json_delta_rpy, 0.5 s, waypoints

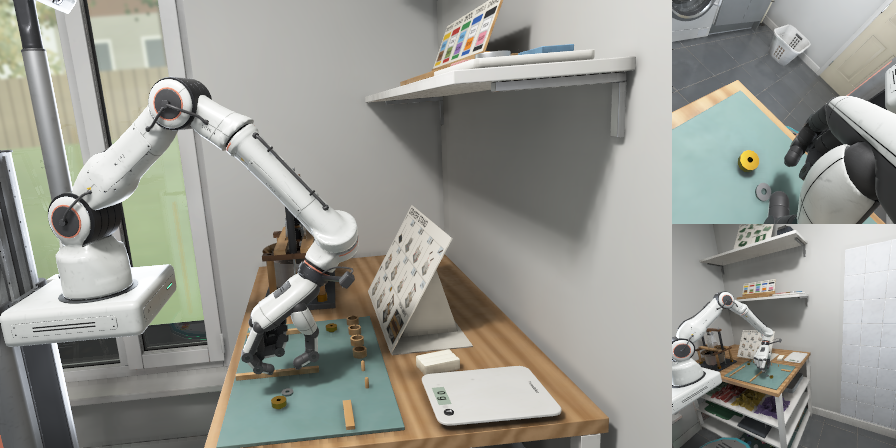R 489 -210 57, -1 1 -100, -98 -22 1, 20, tips 24 38 155, 24 96 156, 9 62 105, -14 57 94, -30 56 84. Base. Camera 589 -1141 554, 3 98 -21, 100 -5 -8

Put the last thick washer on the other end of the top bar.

{"arm": {"position": {"x": 0.2, "y": -3.3, "z": -12.3}, "rotation": {"roll": -0.3, "pitch": -0.3, "yaw": -0.3}, "thumb": {"thumb_x": 0.0, "thumb_y": -0.2, "thumb_z": 0.0}, "index": {"index_x": -0.5, "index_y": 0.0, "index_z": -0.1}, "middle": {"middle_x": 0.0, "middle_y": 0.6, "middle_z": -0.3}, "ring": {"ring_x": -0.1, "ring_y": 0.2, "ring_z": 0.1}, "little": {"little_x": 0.4, "little_y": -0.1, "little_z": -0.1}}, "base": {"forward": -0.1, "left": 0.1, "turn_left": 0.0}}
